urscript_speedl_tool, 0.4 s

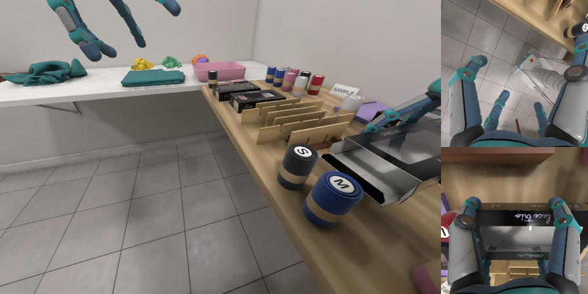R 318 143 182, 1 100 1, -88 0 47, 126, tips 0 -73 122, 73 0 122, 0 72 122, -72 0 122. L -153 16 274, 26 96 2, 96 -26 -5, 106, tips 0 98 106, 63 0 123, 0 -21 123, -63 0 123. Base. Camera 215, 0 62 79, 100 0 0

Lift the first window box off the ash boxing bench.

speedl(in_tool([0.015, 0.131, -0.142, -0.04, 0.01, 0.29]), a=5) # right
rq_move(19) # right
set_thumb([0.000, 0.000, 0.000]) # right
set_index([0.000, -0.003, 0.001]) # right
set_middle([0.001, 0.003, -0.001]) # right
set_ring([0.000, -0.003, 0.000]) # right
speedl(in_tool([-0.001, 0.000, 0.000, 0.00, 0.00, 0.00]), a=5) # left
rq_move(40) # left
set_thumb([0.000, 0.000, 0.000]) # left
set_index([0.000, 0.000, 0.000]) # left
set_middle([0.000, 0.000, 0.000]) # left
set_ring([0.000, 0.000, 0.000]) # left
set_base([0.000, 0.000, 0.000])
